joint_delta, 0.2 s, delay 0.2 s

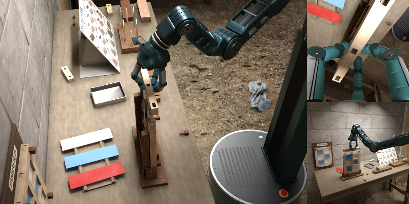R joints -34 61 77 -21 -96 -160, 599 296 1157, 8 0 -100, -99 -7 -8, 23, tips 0 -26 153, 14 8 151, -15 9 151. Torso joints 713. Base. Camera 662 1165 1926, -6 -72 -70, -100 9 -2

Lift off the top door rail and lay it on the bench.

R448437584454463519485t500507497i499496499m500496499 B500500500
